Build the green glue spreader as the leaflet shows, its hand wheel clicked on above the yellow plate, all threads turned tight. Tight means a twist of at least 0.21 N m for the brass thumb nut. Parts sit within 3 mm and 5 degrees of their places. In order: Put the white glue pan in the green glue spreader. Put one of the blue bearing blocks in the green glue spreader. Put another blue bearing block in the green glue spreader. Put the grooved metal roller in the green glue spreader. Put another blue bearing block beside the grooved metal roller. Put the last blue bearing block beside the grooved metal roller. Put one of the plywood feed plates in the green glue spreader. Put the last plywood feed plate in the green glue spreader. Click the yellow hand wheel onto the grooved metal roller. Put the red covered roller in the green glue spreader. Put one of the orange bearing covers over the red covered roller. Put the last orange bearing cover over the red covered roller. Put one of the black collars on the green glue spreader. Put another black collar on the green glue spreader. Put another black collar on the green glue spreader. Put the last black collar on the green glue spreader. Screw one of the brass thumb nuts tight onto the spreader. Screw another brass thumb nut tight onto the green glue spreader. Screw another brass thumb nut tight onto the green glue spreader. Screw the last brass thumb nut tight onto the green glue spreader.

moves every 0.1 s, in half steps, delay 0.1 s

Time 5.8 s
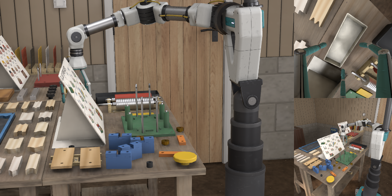C514 R424637797500600500598500520127t500430699i560535699m440535699e507541824

hold
hold
hold
R504494499
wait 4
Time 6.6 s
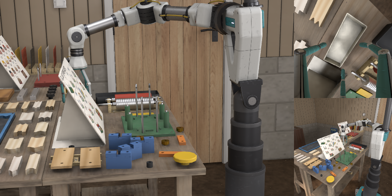C514 R424637797500600500598500520127t500430699i560535699m440535699e507541824

R505510496
R505526496
R507538496501500502500
R506540498e493518492
R503528497
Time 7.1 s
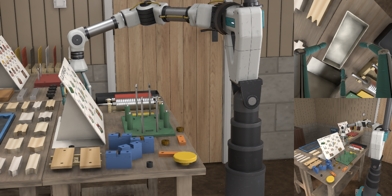C514 R425642797500600500598500520127t500430699i560535699m440535699e507543824

hold
hold
Rt500503500i498498500m502498500
Rt500509500i493496500m507496500
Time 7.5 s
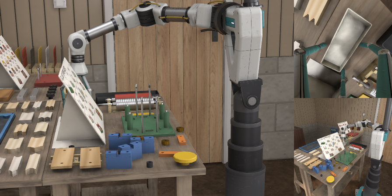C514 R425644797500600500598500520124t500432699i559534699m441534699e506543824

Rt500512500i490494500m510494500
Rt500512500i489494500m511494500
Rt500504500i495497500m505497500
Rt500509500i490494500m510493500
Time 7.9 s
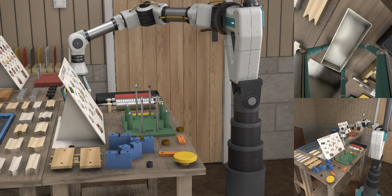C514 R425644797500600500598500520105t500440699i550530699m449530699e506543824

Rt500516499i483489499m518488499
Rt500518499i482487499m519487499
Rt500524498i483485498m518484498
Rt500521499i489485499m510485499
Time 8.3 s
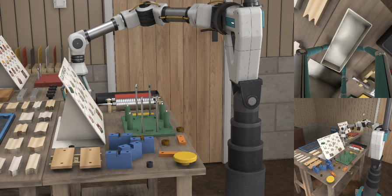C514 R425644797500600500598500520096t500440699i543528700m457528700e506543824

Rt500516499i495487499m503488499
Rt500513500i501489500m499490500
Rt500511500i502492500m497493500
Rt500510500i503494500m497494500
Rt500513500i501492500m499492500
R504492499t500518499i496487499m503488499
R504472499t500520499i494485499m505486499
R507446499t500518499i496486499m504486499
R518414500t500517500i498488500m501488500
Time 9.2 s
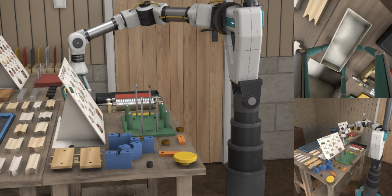C514 R425642797500600500598500520095t500440699i543528700m457527699e507542824

R535392501t500515500i500490500m500490500
R559380504500502500500t500514500i500491500m499492500
R578380506t500516500i499490499m500490499
R590382509t500518500i497487499m503488499
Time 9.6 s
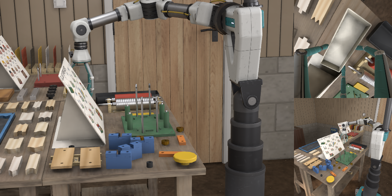C514 R432625798499600500598501520096t500440699i543528700m456527700e514534832

R596384506500502500500t500519500i496486499m504487499e570454561
R599386501i497486499m503487499
R601390491499504498500m502487499
R605402471
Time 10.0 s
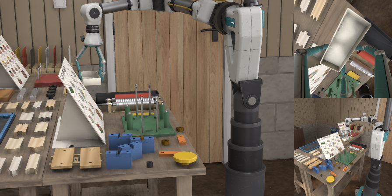C514 R446608798498600500598502519095t500439699i543526700m457526699e526527842

R605416450t500521499
R603436423500502497500i496486499m503487499
R597456401502502499500e508482501
R589474387e492480488
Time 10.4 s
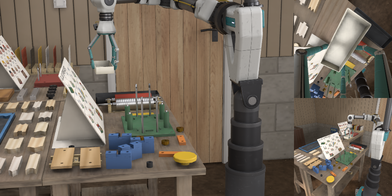C514 R462597789499600500599501517095t500439699i543526700m457526699e532524845

R584486378502502499500e481476479
R582492375t500520499i497487499m502488499e473476473
R580496373499502498500e467476465
R580496373499502498500e461476459
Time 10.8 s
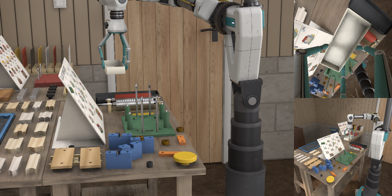C514 R474595770499600501599501516095t500439699i543526700m457526699e528519841

R580498373e458472452
R580498373499502498500t500519500i498488499m502489500e455470446
R580498373e452466436
R580498373499504498500m501489500e449466427
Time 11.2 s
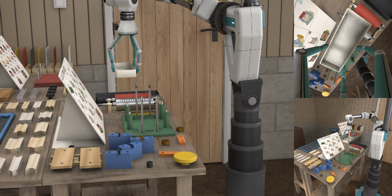C514 R486595751499600500599501515095t500439699i543526700m457526699e520514832

R580498373t500520499i497487499m502488499e447466416
R580508376t500521499i496486499m503486499e448470410
R577524379500502500500m504486499
R568554395m503487499
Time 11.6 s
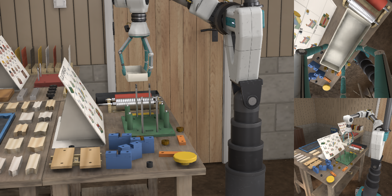C514 R498597732499600501599501514095t500439699i543526700m457526699e511508817

R558582412498502501500i497487499
R539610439497502500500
R526628463497504500500t500520499m502488499e455554449
R514636482e461560465
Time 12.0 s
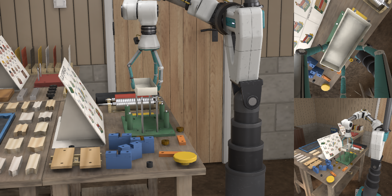C514 R505612720499600501599501512095t500439699i543526700m457526699e502512804

R508632493
R506614498t500519499i498488499m502489499
R504590499
R503564500t500518500i498489500m501489500
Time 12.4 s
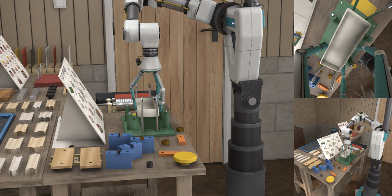C514 R505631719500600500599500511095t500439699i543526700m457526699e497521799

R502544499i499489499m501490500
R502524499t500517500i499490499
Rt500519499i498488499m501489499
Rt500520499i497487499m502488499
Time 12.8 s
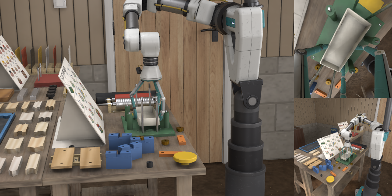C514 R505637719499600500599501511096t500439699i543527699m457526699e496524798

hold
Rt500519500
Rt500518500i498489500m501490500
Ri499490500
hold
Rt500519500i497487499m502488499
R503498500503502500500t500520500m503487499
R503498503i496486499
R503502503
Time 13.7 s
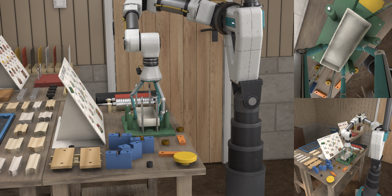C514 R505637719499600500599501511095t500439699i543526700m457526699e496524798

R503506503502502499500t500521499
R503510500m503487499
R502510499
R502510499
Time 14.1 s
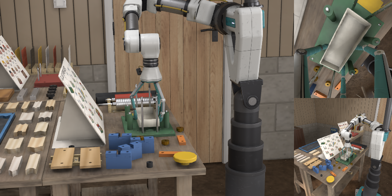C514 R506638720500600501600500510095t500439699i543526700m457526699e496525798

R502510499
R502510499t500520499i497488499m502488499
R503510497
Rt500519500i498488499
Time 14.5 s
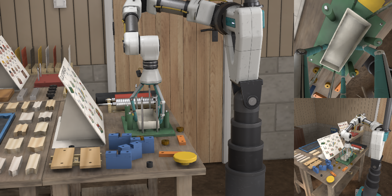C514 R505640720500600501600500510095t500439699i543526700m457526699e495526797

Rm501489500
Ri498489499
Ri497488499m502489499
Rt500521499i496486499m504487499
Rt500522499i496485499m504486499
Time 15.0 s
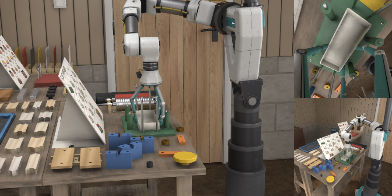C514 R506641720500600501600500510095t500439699i543527700m457527700e495527797

R502498499t500516500i495491500m504492500
Rt500505500i499496500m501497500
Rt500499500i501500500m499500500
Rt500499500i502500500m498500500
Rt500499500i502501500m497501500
Rt500498500i503501500m497501500
Rt500495500i507503500m493503500
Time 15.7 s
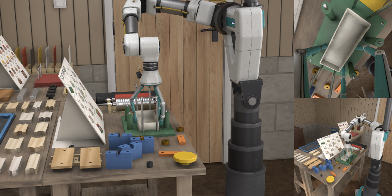C514 R505641720500600501600500510101t500436699i545528700m455528700e495527797

Rt500492501i513506500m488506500
Rt500495501
Rt500500501m494503500
R502494499t500504500
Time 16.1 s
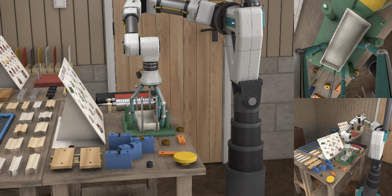C514 R505641720500600501600500510122t500429700i557533700m444533700e495527797

R502476499t500504500e507482508
R502448499t500500499i499499500m502498500
R500414497t500504500i494496500m507495500
R499386496500502500500t500510500i491494500m510494500
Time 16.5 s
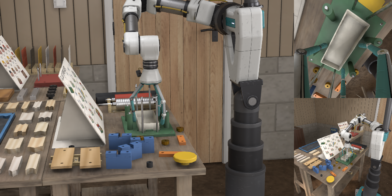C514 R505637720500600501600500510120t500432700i557533700m444533700e497523798

R499368496500504500500t500512500i490494500m510494500
R496360493500506500500t500511500i490494500m510494500e535430531
R489364478500506500500t500512500i490494500m510494500
R477376459500506500500t500512500i490494500m510494500
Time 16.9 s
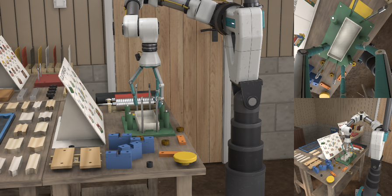C514 R505617720500600501600500508090t500446700i544526700m457525700e501512802

R461410428t500512500i490494500m510494500
R445448404500506500500t500512500i489494500m511494500
R436484388t500512500i489494500m510494500
R432508381500506500500t500511500i495497500m505497500
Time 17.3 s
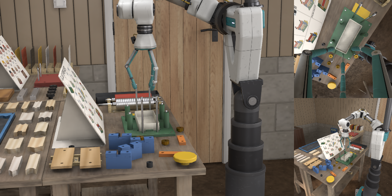C514 R498604709500600501600500505059t500463700i531518700m470517700e500508792

R434528382500506500500t500506500i495497500m504498500
R434540382t500503499i495497499m504498499
R434548385498506501500t500507498i488493497m512493497
R434552385t500501500i499500500m500499500e481546391
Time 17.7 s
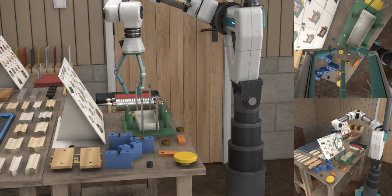C514 R487608691501600501600499502042t500472699i524514699m477514699e495514774

R434554385498506504500t500499501i503502501m497502501
R435554387
R439558394500504503500
R446562406498504501500
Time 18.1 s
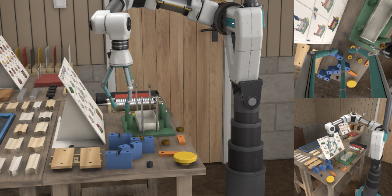C514 R476616674500600501600500499043t500472700i524514700m476514699e493522755

R463566434498504501500
R480564462497504503500
R492554485
R499540496
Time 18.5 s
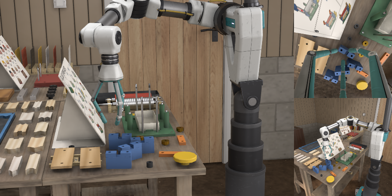C514 R470626664501600501600499497043t500472700i524514700m476514700e493530746

R502524499
hold
hold
hold
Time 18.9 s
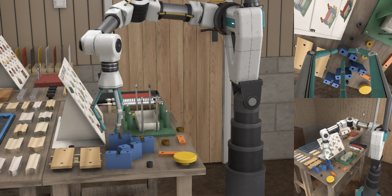C514 R470631663500600500600500497043t500472700i524514700m476514700e492532746

hold
hold
R502514499
R502528499500502500500
R502540499
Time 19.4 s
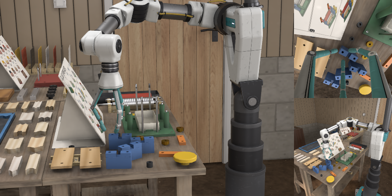C514 R470632664500600500600500497043t500472700i524514700m476514700e492533746

R502540499
R503528500
R503516500
hold
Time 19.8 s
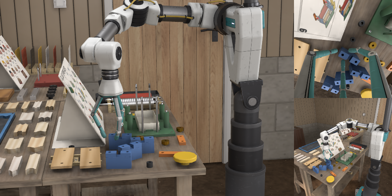C514 R470638664500600500600500496043t500472700i524514700m476514700e492536745

Rt500503500i497498500m502498500
Rt500509500i492496500m507496500
R503498497t500512500i489494500m510494500
Rt500502499i498498499m502499499
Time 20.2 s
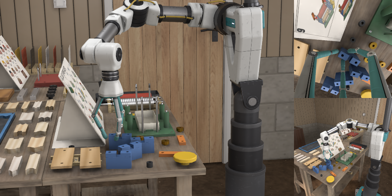C514 R470638664500600500600500496028t500481700i517510700m482510700e492536745

Rt500505498i493496497m507496497
Rt500510496i488493495m513493495
Rt500512497i485491495m516491495
Ri485492495
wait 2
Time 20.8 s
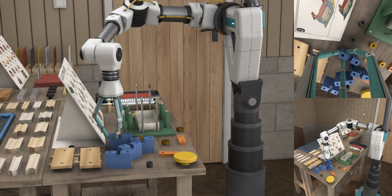C514 R470638663500600500600500496023t500483698i516509698m484509698e492536745

R504476502
R509452508502498499500
R521420524502496499500
R536402543500494497500
R546388555500492497500
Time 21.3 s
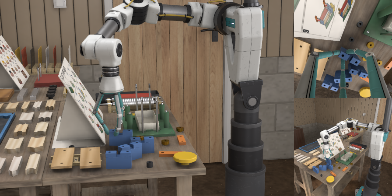C514 R472631665500600500600500497023t500483698i516509698m484509699e492530750

R551384564502492496500
R554382564502492496500e511422576
R554382564502492496500
R555382566502490496500
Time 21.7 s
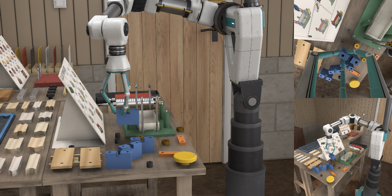C514 R479614675501600500600499501023t500483698i516509698m484509699e493518762

R556388570502490496500
R563410578500490494500i485493495m515493495
R568436584500492494500
R566464578502492496500
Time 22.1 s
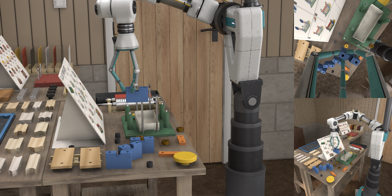C514 R488598686503600500600497507023t500483698i516509699m484509699e497509776

R554486564502494496500
R537502542
R523512523
R512512511
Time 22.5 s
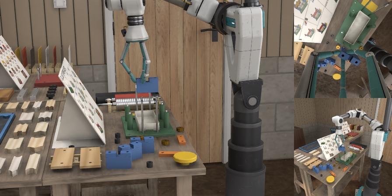C514 R496595696504600500599496510023t500484698i516509699m484509699e498508784

R507508502
hold
hold
hold
